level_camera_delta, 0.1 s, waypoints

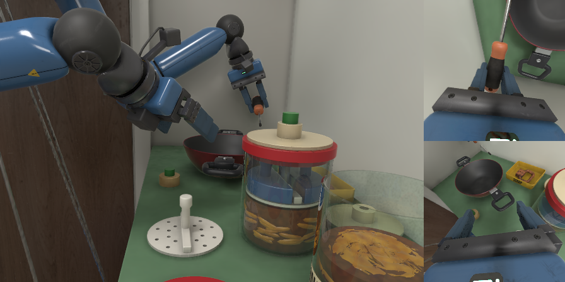R -41 102 538, 48 57 67, 81 0 -58, 94. L 137 99 906, 42 90 13, -90 39 18, 33. Base. Camera 252, 1 23 97, 100 -3 0

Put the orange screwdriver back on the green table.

R500500500500500500500 L506526518494487511467 B501500500
